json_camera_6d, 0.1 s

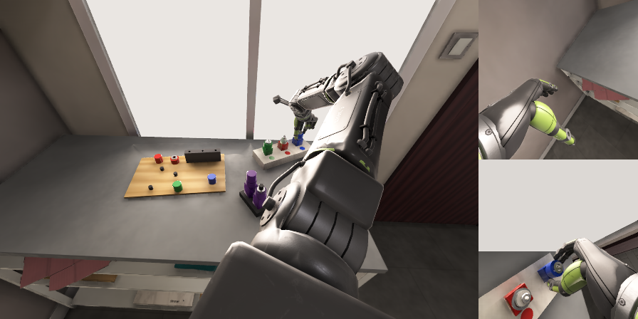R 268 -116 861, 2 74 67, 62 -54 57, 43, tips 15 17 124, 24 74 126, 6 75 125, -10 42 57, -22 41 52. L -548 210 281, 0 75 66, 89 30 -35, 96, tips 15 12 123, 21 -106 124, 4 -106 125, -13 -107 122, -28 -104 102. Base. Head -63 41. Camera 575, 0 -75 -66
{"right": {"position": [0.268, -0.116, 0.861], "rotation": [-0.786, -0.403, 0.468, 0.617, -0.540, 0.572], "gripper": 0.043, "thumb": [0.015, 0.017, 0.124], "index": [0.024, 0.074, 0.126], "middle": [0.006, 0.075, 0.125], "ring": [-0.010, 0.042, 0.057], "little": [-0.022, 0.041, 0.052]}, "left": {"position": [-0.548, 0.210, 0.281], "rotation": [0.461, -0.586, 0.667, 0.887, 0.303, -0.347], "gripper": 0.096, "thumb": [0.015, 0.012, 0.123], "index": [0.021, -0.106, 0.124], "middle": [0.004, -0.106, 0.125], "ring": [-0.013, -0.107, 0.122], "little": [-0.028, -0.104, 0.102]}, "base": [0.000, 0.000, 0.000], "head": [-1.091, 0.720]}

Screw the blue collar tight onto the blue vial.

{"right": {"position": [0.268, -0.116, 0.860], "rotation": [-0.936, -0.233, 0.265, 0.352, -0.636, 0.687], "gripper": 0.044, "thumb": [0.015, 0.018, 0.124], "index": [0.024, 0.077, 0.125], "middle": [0.006, 0.075, 0.125], "ring": [-0.010, 0.041, 0.063], "little": [-0.021, 0.040, 0.056]}, "left": {"position": [-0.548, 0.210, 0.281], "rotation": [0.461, -0.585, 0.667, 0.888, 0.303, -0.347], "gripper": 0.096, "thumb": [0.015, 0.012, 0.123], "index": [0.021, -0.106, 0.124], "middle": [0.004, -0.106, 0.125], "ring": [-0.013, -0.107, 0.122], "little": [-0.028, -0.104, 0.102]}, "base": [0.000, 0.000, 0.000], "head": [-1.090, 0.719]}
